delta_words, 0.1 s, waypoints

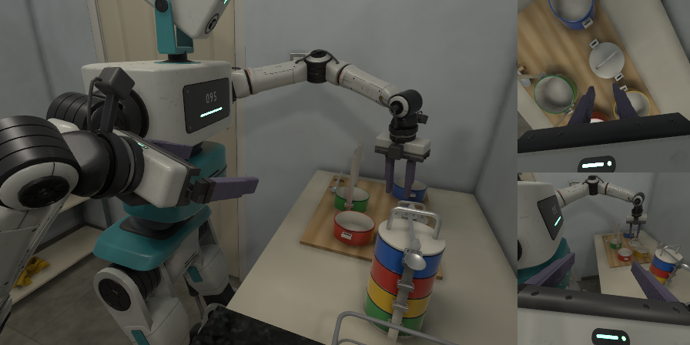R -68 177 445, 47 33 81, 82 18 -55, 128. L 410 381 788, 16 98 9, 68 -4 -73, 40. Base. Camera 507, 0 38 92, 100 -1 0

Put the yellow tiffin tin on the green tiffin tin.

R right 0 tipaway 0 L left 11 up 1 near 15 tipaway 2 cw 8 tipright 2 B500500500
